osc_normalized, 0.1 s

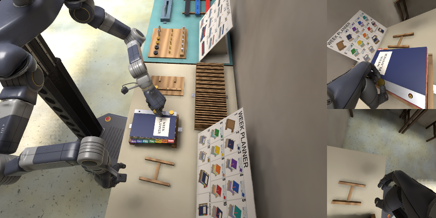R 443 -364 187, 20 54 -82, -28 -77 -57, 29, tips 14 25 124, 23 68 126, 7 69 125, -10 40 66, -22 39 59. L 465 -22 88, 0 0 -100, -84 55 0, 9, tips 18 -30 106, 18 -64 108, 7 -44 66, -9 -40 59, -21 -41 53. Base. Camera 694 -528 956, -19 52 -84, 96 28 -5

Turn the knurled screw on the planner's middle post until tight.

[0.000, 0.000, 0.000, 0.000, 0.000, 0.000, 0.40, 0.000, 0.000, 0.000, 0.000, 0.000, 0.000, 0.000, 0.000, 0.000, 0.000, 0.000, 0.000, 0.000, 0.000, 0.000, 0.000, 0.000, 0.000, 0.005, 0.001, -0.286, 1.00, 0.000, 0.000, 0.000, -0.002, -0.007, 0.006, 0.000, 0.000, -0.018, -0.006, -0.006, -0.015, -0.001, -0.001, -0.009, 0.000, 0.000, 0.000]
